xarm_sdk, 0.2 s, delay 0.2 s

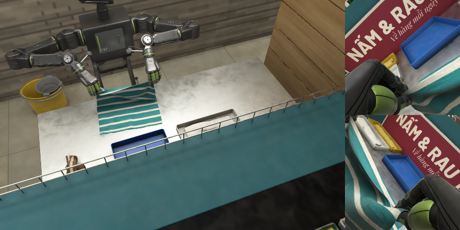R 402 -150 1026, 22 13 -97, 83 49 25, 0, tips 15 41 125, 21 50 126, 5 48 125, -12 47 122, -28 49 110. L 441 141 1027, 25 -2 -97, -96 10 -25, 0, tips 16 -41 125, 22 -51 126, 3 -48 124, -12 -47 122, -28 -49 109. Base. Camera 1597 -124 2164, -61 20 -77, 34 94 -2
right.set_servo_cartesian([402.0, -150.2, 1025.6, 165.4, 0.0, 120.7])
right.set_gripper_position(0)
right.move_thumb(14.9, 40.9, 124.8)
right.move_index(21.3, 50.4, 125.7)
right.move_middle(5.3, 48.5, 125.4)
right.move_ring(-12.4, 46.7, 121.8)
right.move_little(-27.8, 49.3, 109.7)
left.set_servo_cartesian([440.6, 141.2, 1026.8, -165.4, 0.3, -96.0])
left.set_gripper_position(0)
left.move_thumb(16.2, -41.3, 124.8)
left.move_index(22.4, -51.4, 126.1)
left.move_middle(3.2, -47.6, 124.1)
left.move_ring(-12.3, -47.5, 122.0)
left.move_little(-28.0, -48.6, 108.7)
base.move(0.0, 0.0, 0.0)

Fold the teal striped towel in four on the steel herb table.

right.set_servo_cartesian([442.7, -155.7, 985.1, 167.5, -0.1, 121.9])
right.move_thumb(19.0, 74.0, 108.8)
right.move_index(18.9, 30.0, 116.6)
right.move_middle(5.1, 39.8, 120.7)
right.move_little(-27.9, 49.2, 109.7)
left.set_servo_cartesian([482.3, 136.3, 986.1, -170.5, 0.0, -96.5])
left.move_thumb(19.4, -73.4, 108.7)
left.move_index(18.4, -30.1, 115.9)
left.move_middle(4.6, -41.5, 120.6)
left.move_little(-27.9, -48.6, 108.7)
